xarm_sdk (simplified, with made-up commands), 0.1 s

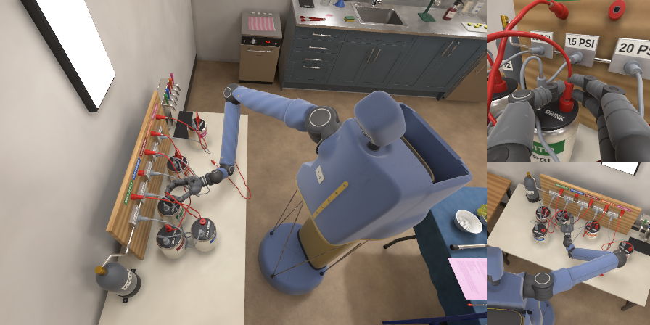R 784 -340 243, 99 10 -9, 11 -99 4, 9, tips 0 -17 176, 15 12 178, -15 16 179. Base. Camera 657 349 1460, -21 -53 -82, -95 29 6
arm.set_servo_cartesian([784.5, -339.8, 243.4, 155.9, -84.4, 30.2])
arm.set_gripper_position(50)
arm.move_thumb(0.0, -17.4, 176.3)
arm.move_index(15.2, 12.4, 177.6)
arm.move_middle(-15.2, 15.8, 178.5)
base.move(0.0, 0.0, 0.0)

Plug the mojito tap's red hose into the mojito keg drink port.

arm.set_servo_cartesian([782.5, -340.0, 239.4, 157.7, -84.0, 28.4])
arm.set_gripper_position(0)
arm.move_thumb(0.0, 8.8, 163.7)
arm.move_index(15.2, -6.4, 169.0)
arm.move_middle(-15.2, -5.4, 169.4)
